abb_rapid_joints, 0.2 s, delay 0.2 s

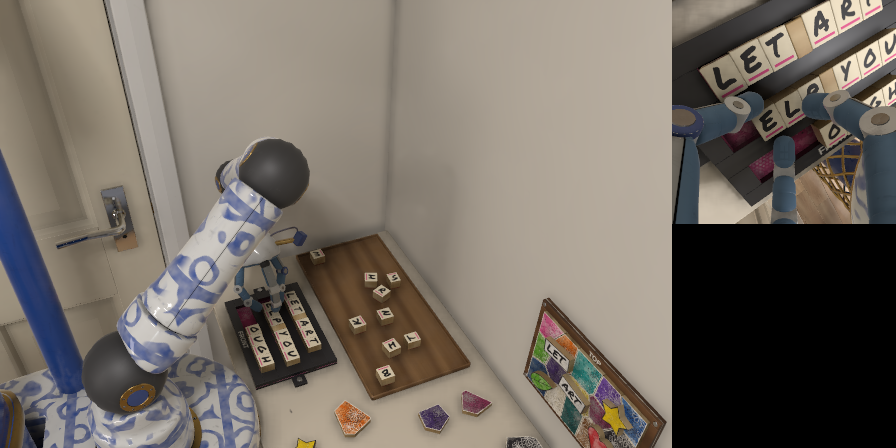R joints -17 48 59 112 -54 78 -120, 295 274 45, 12 -41 -90, -73 -65 20, 34, tips 0 -26 147, 21 12 146, -22 13 147. Torso joints 498. Camera 203 -620 934, 19 76 -62, 97 -25 -1
MoveAbsJ [-17.2,47.9,58.8,111.8,-53.9,78.2,-119.7], vmax, fine, tool0;
g_MoveTo 34.3;
Set_thumb [0.0,-25.7,146.8];
Set_index [20.7,11.8,146.0];
Set_middle [-22.3,13.1,146.5];
Set_torso [497.9];

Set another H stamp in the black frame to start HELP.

MoveAbsJ [-12.5,45.2,56.5,106.2,-51.3,74.1,-110.3], vmax, fine, tool0;
g_MoveTo 37.3;
Set_thumb [0.0,-25.9,146.8];
Set_index [23.5,13.3,146.4];
Set_middle [-23.3,13.1,146.5];
